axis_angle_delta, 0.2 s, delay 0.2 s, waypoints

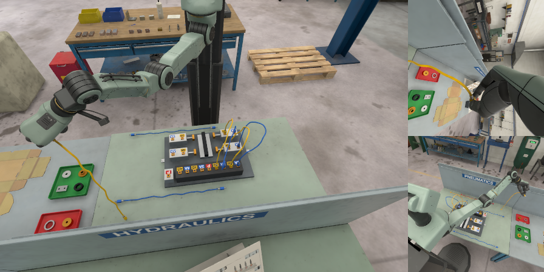R 788 -447 541, -33 -63 -70, 89 -45 -1, 0, tips 19 43 148, 22 69 150, 9 54 76, -14 52 67. Base. Camera 1136 96 1033, -62 -5 -79, -8 100 -1

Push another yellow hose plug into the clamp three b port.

position: -0.2 0.0 0.0; rotation: 0.38 -0.39 0.84 0.6; gripper: 0.0; thumb: 0.8 3.7 -1.7; index: 0.8 -3.7 -1.9; middle: 0.0 0.0 0.0; ring: 0.0 -0.1 0.0
base: -12.9 0.4 -3.1
